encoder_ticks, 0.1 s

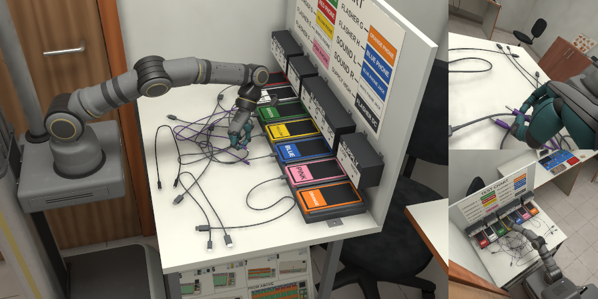R joints 10 60 29 57 134 -103 -9, 530 -60 853, 12 -20 -97, -87 -50 0, 0, tips 15 29 90, 16 45 92, 6 38 52. Torso joints 487. Base. Camera 253 -1092 1760, 16 74 -65, 97 -22 -1
2162,2727,2377,2691,3572,875,1950,0,15,29,90,16,45,92,6,38,52,487,0,0,2048

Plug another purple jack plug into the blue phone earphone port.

2226,2683,2375,2798,3631,900,2062,0,15,36,87,17,39,88,6,38,52,487,0,0,2048
